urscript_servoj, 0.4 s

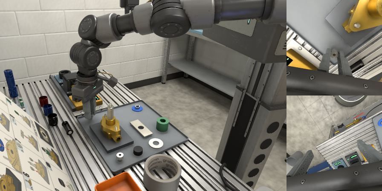R joints -38 139 36 130 -56 19 167, 413 -330 1129, 0 0 -100, 0 100 0, 110. L joints 85 -20 -135 29 -61 34 111, 627 -1 898, -1 0 -100, 63 78 0, 18. Torso joints 818. Base. Camera 656 652 1325, -28 -83 -48, -96 29 6
servoj([-0.6624, 2.4240, 0.6361, 2.2722, -0.9793, 0.3394, 2.9138]) # right
rq_move(0) # right
servoj([1.4764, -0.3522, -2.3535, 0.5093, -1.0683, 0.5865, 1.9361]) # left
rq_move(213) # left
set_torso([0.818])
set_base([0.000, 0.000, 0.0000])

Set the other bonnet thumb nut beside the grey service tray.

servoj([-0.6614, 2.4238, 0.6366, 2.2725, -0.9797, 0.3406, 2.9141]) # right
servoj([1.4552, -0.3517, -2.3712, 0.5040, -1.0358, 0.5773, 1.9506]) # left
rq_move(183) # left
set_base([0.000, 0.000, 0.0002])
